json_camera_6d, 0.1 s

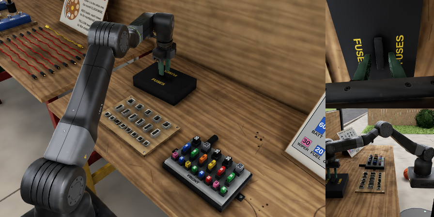R 8 -173 1300, 0 76 65, 63 -50 59, 34. Base. Camera 795, -1 -77 -64
{"arm": {"position": [0.008, -0.173, 1.300], "rotation": [-0.779, -0.403, 0.481, 0.628, -0.504, 0.593], "gripper": 0.034}, "base": [0.000, 0.000, 0.000]}

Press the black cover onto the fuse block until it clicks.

{"arm": {"position": [0.007, -0.158, 1.311], "rotation": [-0.778, -0.403, 0.482, 0.629, -0.506, 0.591], "gripper": 0.034}, "base": [0.000, 0.000, 0.000]}
